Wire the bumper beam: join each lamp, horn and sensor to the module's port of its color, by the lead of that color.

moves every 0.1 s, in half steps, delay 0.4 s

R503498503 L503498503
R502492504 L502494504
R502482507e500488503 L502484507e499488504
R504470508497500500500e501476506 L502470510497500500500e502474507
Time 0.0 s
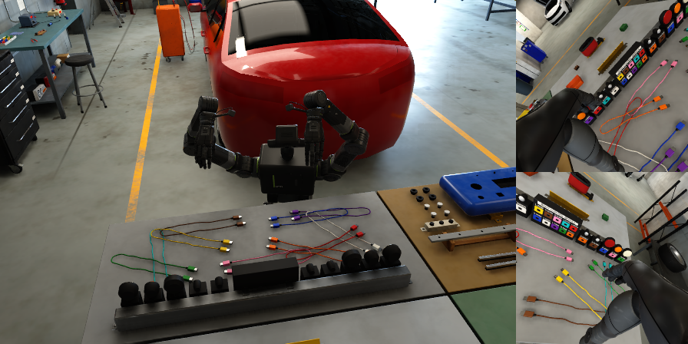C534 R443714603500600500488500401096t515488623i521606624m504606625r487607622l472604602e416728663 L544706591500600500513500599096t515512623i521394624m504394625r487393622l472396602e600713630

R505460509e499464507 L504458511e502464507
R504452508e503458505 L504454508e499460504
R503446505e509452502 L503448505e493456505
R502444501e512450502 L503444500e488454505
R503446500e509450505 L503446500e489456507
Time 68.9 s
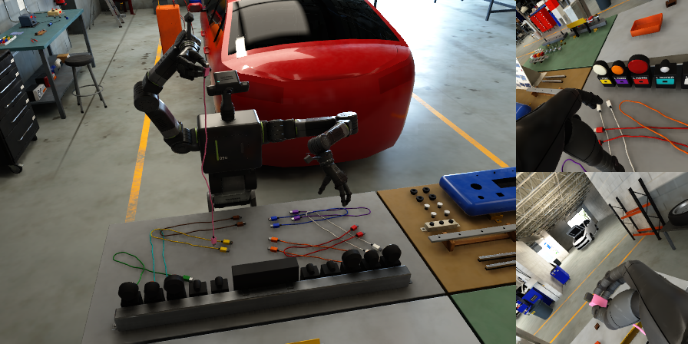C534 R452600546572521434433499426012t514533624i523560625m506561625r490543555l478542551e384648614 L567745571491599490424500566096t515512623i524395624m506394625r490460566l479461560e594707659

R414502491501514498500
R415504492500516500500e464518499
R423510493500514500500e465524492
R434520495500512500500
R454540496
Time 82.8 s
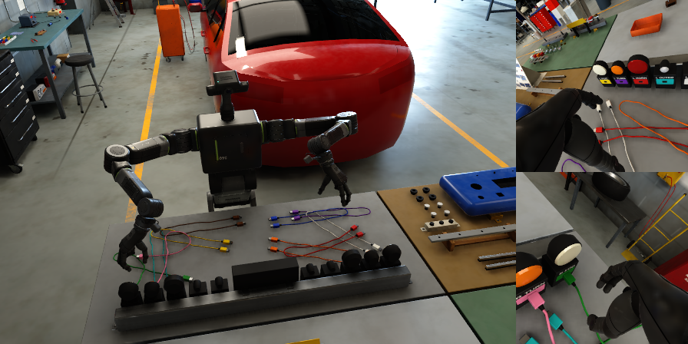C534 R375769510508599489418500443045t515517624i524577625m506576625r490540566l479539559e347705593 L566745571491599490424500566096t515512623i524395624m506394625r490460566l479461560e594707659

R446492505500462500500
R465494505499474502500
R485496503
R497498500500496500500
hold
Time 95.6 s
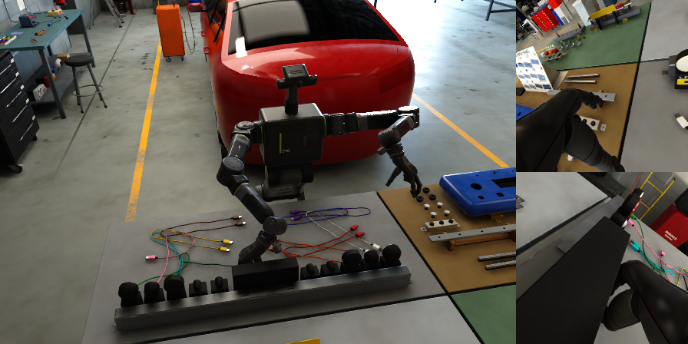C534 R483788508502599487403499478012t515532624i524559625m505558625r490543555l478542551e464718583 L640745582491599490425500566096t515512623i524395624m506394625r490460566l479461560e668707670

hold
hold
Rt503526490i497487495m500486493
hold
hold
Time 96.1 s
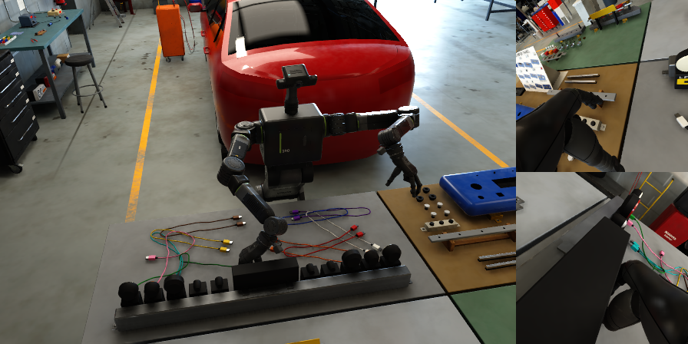C534 R483788508502599487403499478012t515532624i524559625m505558625r490543555l478542551e464718583 L639745582491599490425500566096t515512623i524395624m506394625r490460566l479461560e668707670

R504498498494500498500
R503498500488500498500
R503498503483500496500
R503500503480500496500
R504498501490500497500
R505496497503498500500
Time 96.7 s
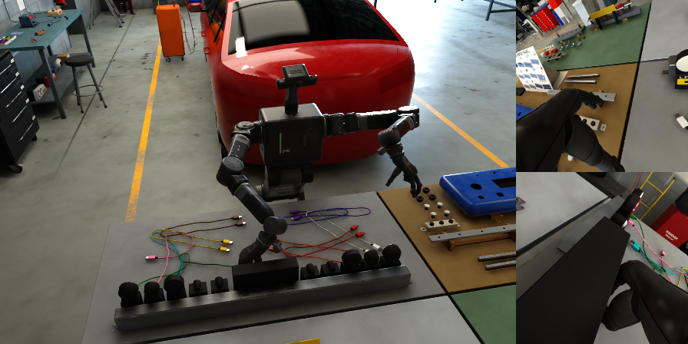C534 R483788508502599485403499478012t515532624i523559625m506558625r490543555l478542551e464718583 L640745582491599490425500566096t515512623i524395624m506394625r490460566l479461560e668707670

R505494494516498503500
R506494492523500504500
R506494492522500502500
R505496494514498501500
R503498497498498499500
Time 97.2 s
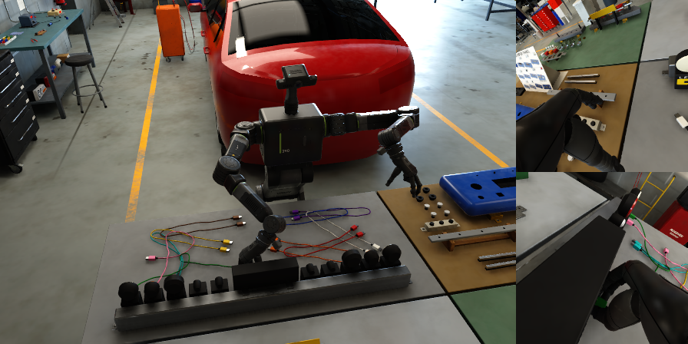C534 R483788508502598482403498478012t515532624i523559625m506558625r490543555l478542551e462718583 L639745582491599490425500566096t515512623i524395624m506394625r490460566l479461560e668707670

R502500501485500496500
R503498497485500496500
R506498492491498498500
R508496491t502526490
R509496489500500500500
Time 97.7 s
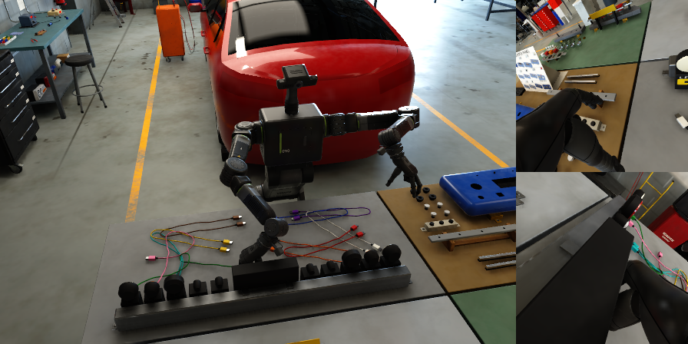C534 R483788508501599490403499478012t515532624i523560625m506558625r490543555l478542551e467719582 L640745582491599490425500566096t515512623i524395624m506394625r490460566l479461560e668707670

R506496492
R505498497
R504498501501498498500
R502496504
hold
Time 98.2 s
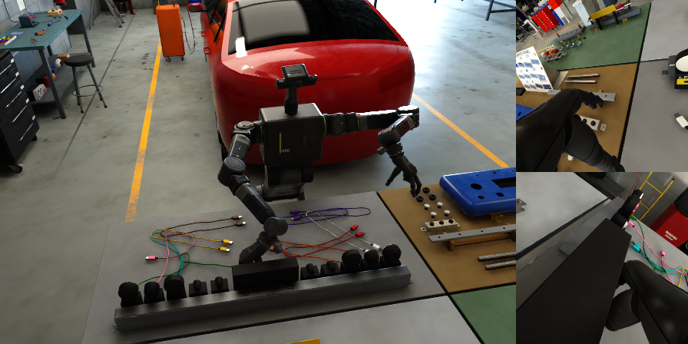C534 R483788507501599486402498478012t514532624i523560625m506559625r490543555l478542551e465719583 L639745582491599490425500566096t515512623i524395624m506394625r490460566l479461560e668707670

hold
hold
Rt501519494i499490497m500489495
Rt500507498i500496499m500496498
Rt500499500i500501500m500501500
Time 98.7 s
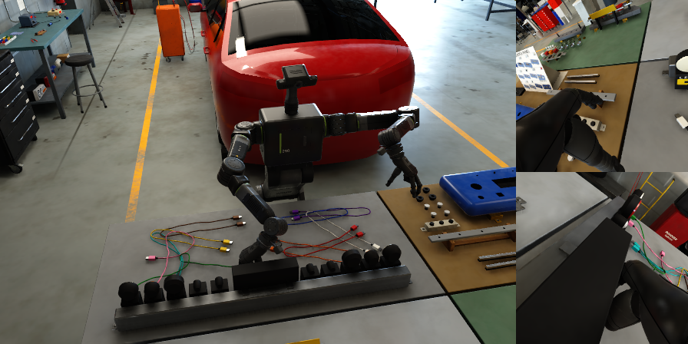C534 R483788507502599487403499478012t515532624i523560625m506558625r490543555l478542551e465718583 L640745582491599490425500566096t515512623i524395624m506394625r490460566l479461560e668707670

Rt500499500
Rt500498500i499502500m500501500
Rt500498500i500502500m500502500
Rt500496500i500504500m500505500r500499501l500499501
R500498503t500498500i501504499m500505499r500499502
Rm500504499r500499505l501498505
Rr500499504l500499504
Ri500500501m500499500r500499507l501499506
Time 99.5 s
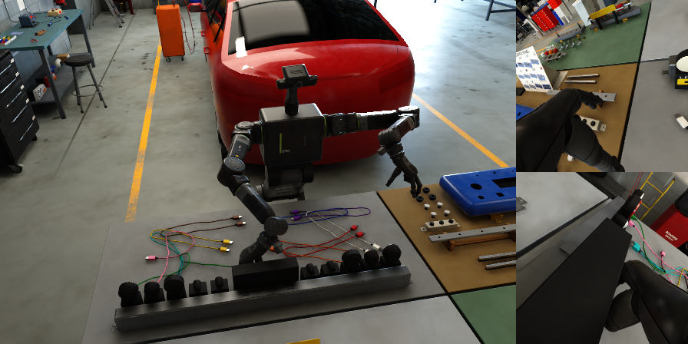C534 R484787507502599487403499477019t515529624i523563626m506562626r490543555l478542551e465718583 L640745582491599490425500566096t515512623i524395624m506394625r490460566l479461560e668707670

Ri500499500
Rr500499505l501499504
Ri500499500r500500502
R497498503
R495498509500502500500
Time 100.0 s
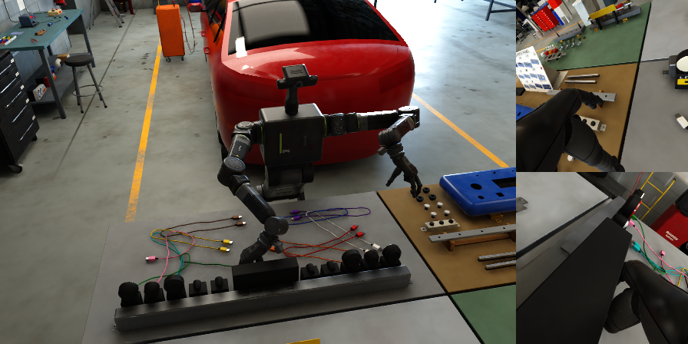C534 R484787508502599487403499477025t515527624i524567625m506567625r490541561l478540556e465718583 L640745582491599490425500566096t515512623i524395624m506394625r490460566l479461560e668707670

R495500519500504500500
R491500529501506498500
R492500535500508497500
R492500535498508499500
R494500529500506500500
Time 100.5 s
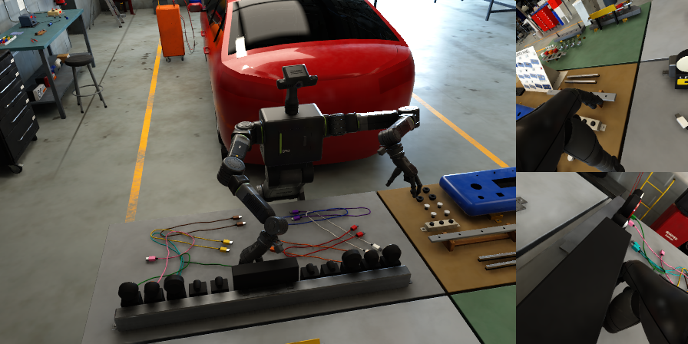C534 R484787508502599487403499478024t515527624i524566626m506566625r490541566l479539560e464718583 L640745582491599490425500566096t515512623i524395624m506394625r490460566l479461560e668707670

R494500516
hold
hold
R499498502
hold
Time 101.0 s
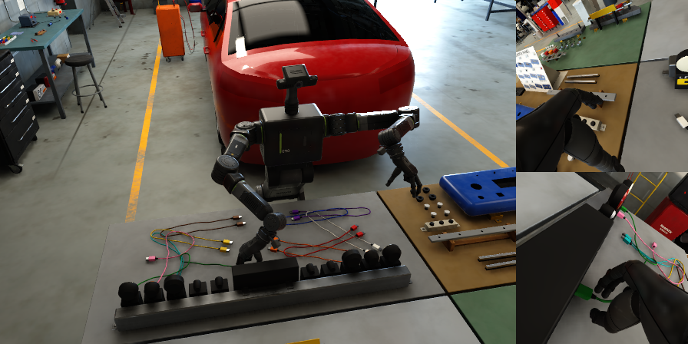C534 R482788516502599486401499484024t515527624i524566626m506566625r490541566l479539560e458717584 L640745582491599490425500566096t515512623i524395624m506394625r490460566l479461560e668707670

Rt500505500i500494500m500495500
R496498499
R494498498t500505500i500494500m500495500
Rt500505500i500494500m500495500
R497498500t500505500i500494500m500495500
R497498500t500505500i500494500m500495500
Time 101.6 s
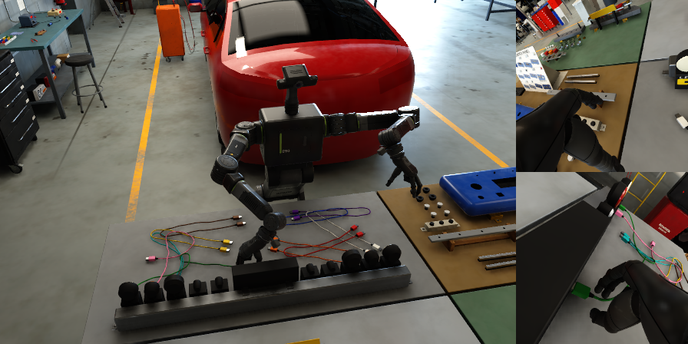C534 R482788516502599487401499484020t515529625i524564626m506564625r490541566l479539560e458717584 L640745582491599490425500566096t515512623i524395624m506394625r490460566l479461560e668707670

R498498499t500505500i500493500m500494500
Rt500505500i500496500m500494500
R502500494t500505500i500499499m500494500
R506498487t500507500i500500499m500493499
R510498482t501509499i500501499m500493499
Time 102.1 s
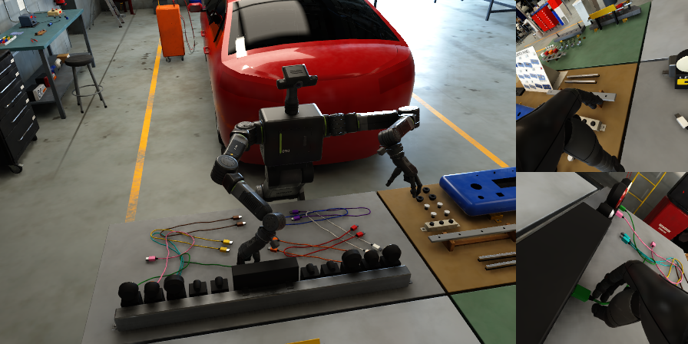C534 R482788516502599487401499484006t515536625i524556626m506558626r490541566l479539560e458717584 L640745582491599490425500566096t515512623i524395624m506394625r490460566l479461560e668707670

R511496481t503512496i499492497m499494496
R511494478t504513496i499491497m499494496r500500499l500500499
R512494476r500500498l500500498
hold
R511498481
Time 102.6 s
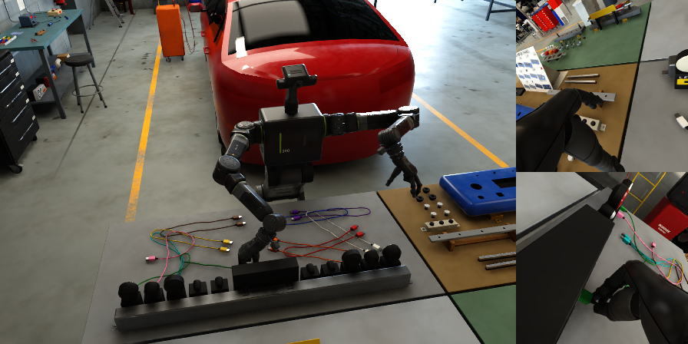C534 R482788514501599487401499485000t511538626i523552626m507552627r490541566l479539560e460717584 L639745582491599490425500566096t515512623i524395624m506394625r490460566l479461560e668707670

R508500491t505514496m500494498r500500499l500501499
R506502499
R505502504
hold
hold
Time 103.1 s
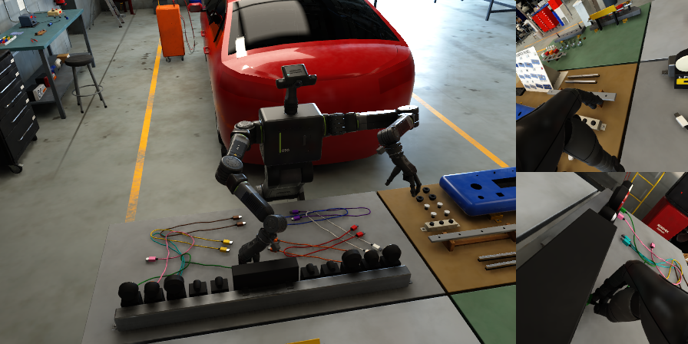C534 R482787513501599488401499485000t511537626i524550626m506551626r490540564l479539558e463718583 L639745583491599490425500566096t515512623i524395624m506394625r490460566l479461560e668706670

hold
Rt504513496m499495497
Rt504505498i499500500m499502499
Rt504491499i502513501m499516500r500500502l500500501
Rt504481499i500523500m500524500l500500502
R503502497t502478499i500522499m499524499
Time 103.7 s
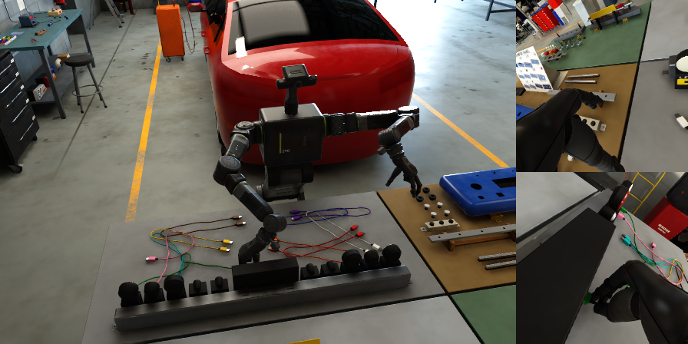C534 R482788513501599487401499485000t512538626i525551626m507551626r490540563l479540557e461717583 L639745582491599490425500566096t515512623i524395624m506394625r490460566l479461560e668707670

Rt500486499i500521497m500513499r500500502
Rt500494500i499509499l500499501
Rt500499500i499502499
Ri499498501
Rl501500500
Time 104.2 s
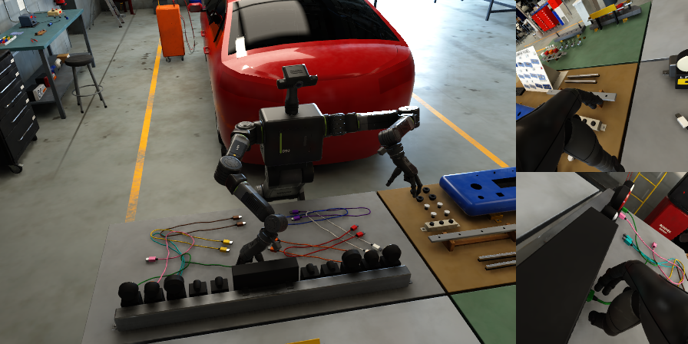C534 R483788513502599487401499484039t515520624i525572626m506575625r490540565l478540559e461717583 L640745582491599490425500566096t515512623i524395624m506394625r490460566l479461560e668707670

hold
R497496500
R497494503
R496482507
R496466515
R495442527498502499500
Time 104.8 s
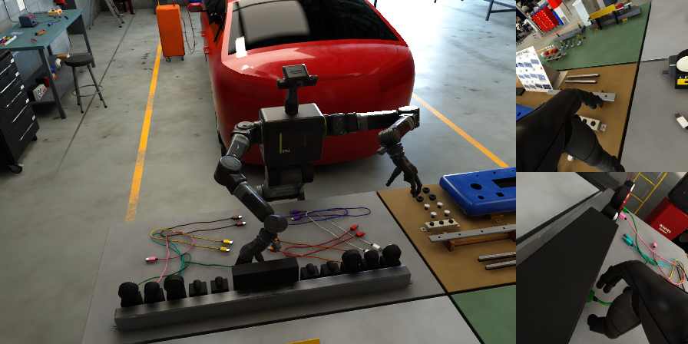C534 R483788513502599487401499484044t515517624i524576625m507577625r491540566l479539560e461717583 L640745582491599490425500566096t515512623i524395624m506394625r490460566l479461560e668707670

R497426539500506500500
R501430543500518500500
R508448543500530500500
R518470538501544498500e531480494
R524488533503552500500e552482491
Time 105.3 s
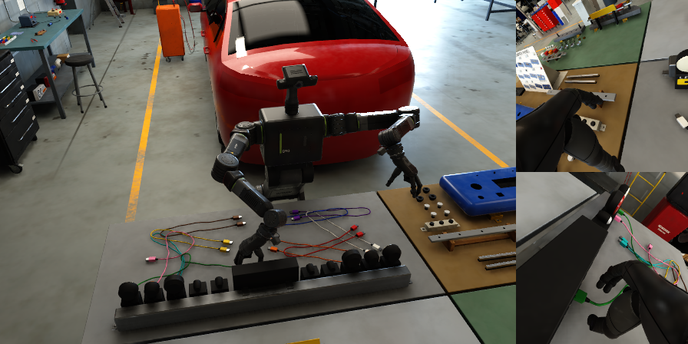C534 R482779517502599486401500485044t515517624i524576625m507577625r491540566l479539560e456711585 L640745582491599490425500566096t515512623i524395624m506394625r490460566l479461560e668707670

R525496529502556501500e560486490
R525496529500558500500e556494492
R524496530500558500500e552496494
R524496530500556500500e548500495
R524500530500556500500
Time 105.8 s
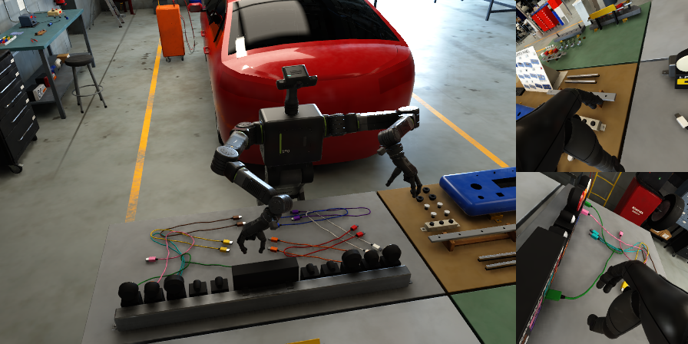C534 R486770526498599487401500515044t515517624i524576625m507577625r491540566l479539560e460706584 L640745582491599490425500566096t515512623i524395624m506394625r490460566l479461560e668707670

R524498530500556500500
R524502530501558498500e525516498
R524498528500556500500e524508499
R523498529500558500500e517500501
R524498530500556500500
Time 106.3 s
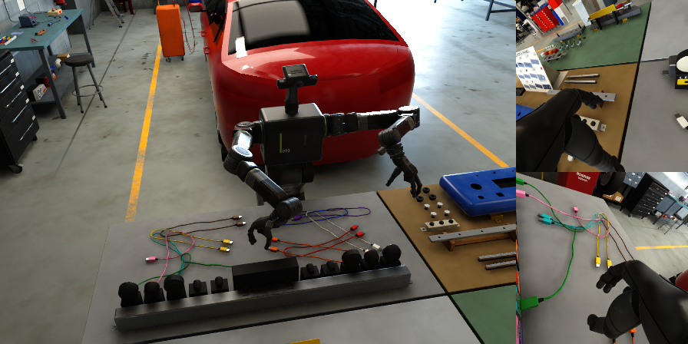C534 R493769533491599489421500562044t515517624i524576625m507577625r491540566l479539560e473705583 L640745582491599490425500566096t515512623i524395624m506394625r490460566l479461560e668706670

R523504529500556500500
R523510529500556500500
R521522531500558497500
R523530529500556497500
R521532528500554500500
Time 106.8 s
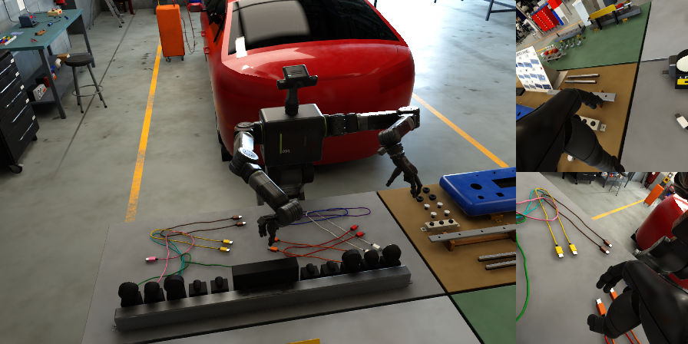C534 R500770541487599495463500593044t515517624i524576625m507577625r491540566l479539560e478708582 L640745582491599490425500566096t515512623i524395624m506394625r490460566l479461560e668707670

R520530527500550500500
R515522520500538500500
R508514515500524500500
R504506508500512497500
hold
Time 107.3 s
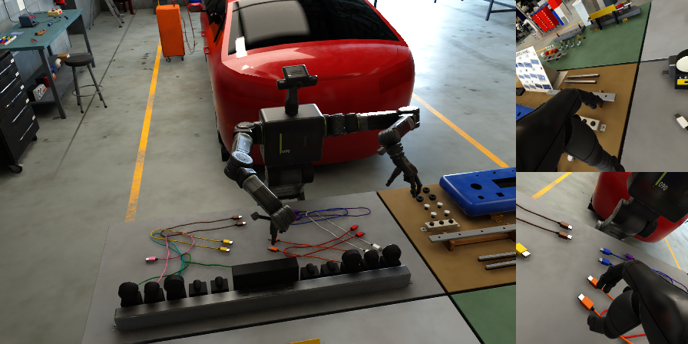C534 R506776548486599502512500599044t515517624i524576625m507577625r491540566l479539560e471712582 L640745582491599490425500566096t515512623i524395624m506394625r490460566l479461560e668707670

hold
R499500502500500500500
hold
R495510503t500505500i500495500m500496500
R488532505
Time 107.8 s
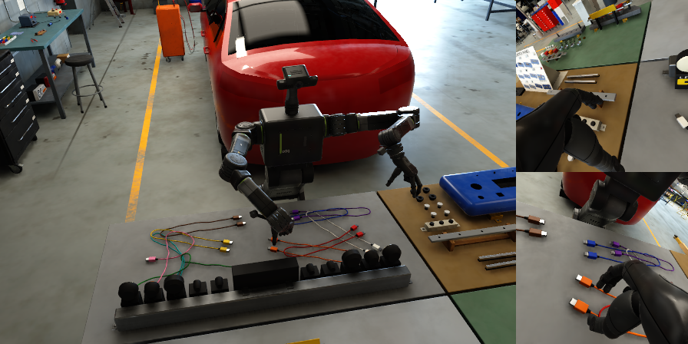C534 R509780551487599505532499595044t515517624i524576625m507577625r491540566l479539560e466713583 L640745582491599490425500566096t515512623i524395624m506394625r490460566l479461560e668707670

R484552507500502500500i500495500m500496500
R484558507t500504500i500495500m500496500
R489552507i500495500m500496500
R495538503t500503500i500495500m500496500e507516501
R499522502t500503500i500495500m500496500
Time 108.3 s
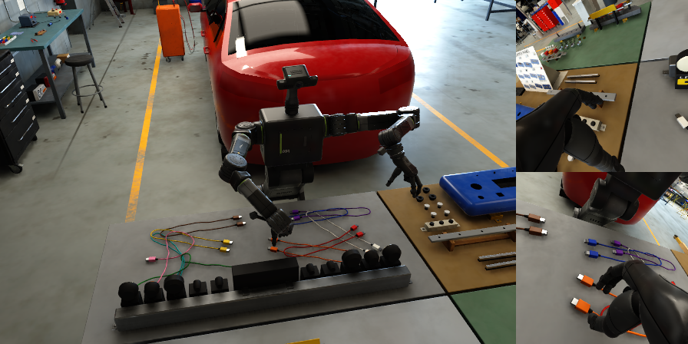C534 R508784552487599505533499594036t515521624i524572625m507573625r491540566l479539560e466716583 L640745582491599490425500566096t515512623i524395624m506394625r490460566l479461560e668707670

R499508502t500504500i500495500m500496500
Ri500495500m500496500
Rt500504500i500495500m500496500
R497498500t500504500i500495500m500496500
R499500502t500504500i500494500m500496500
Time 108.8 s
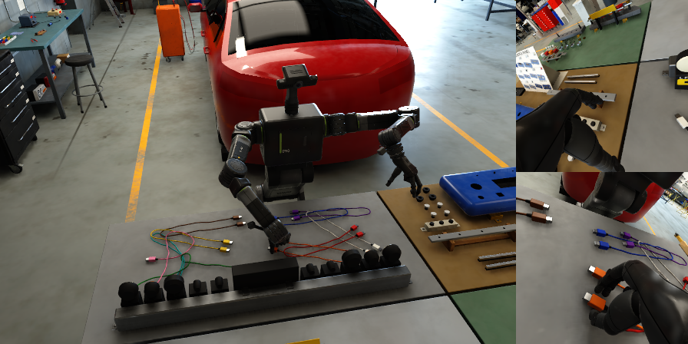C534 R506795552487599505533499594027t515525624i524565625m507568625r491540566l479539560e466720583 L640745582491599490425500566096t515512623i524395624m506394625r490460566l479461560e668706670

R499504502t500499500i500499499m500496500
R499508502i500500499m500496500
Rm500496500
R497504500m500496501
Rt500505499i499499500m499501500
